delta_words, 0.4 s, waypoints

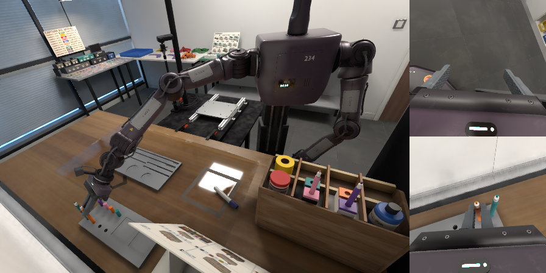R -499 581 387, -53 64 -55, -72 0 69, 11. L 622 961 834, 68 72 14, 54 -36 -77, 110. Base. Camera 1576, -6 60 80, 100 10 0

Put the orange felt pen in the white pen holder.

R right 3 up 53 near 1 tipaway 0 close 11 L right 0 B500500500
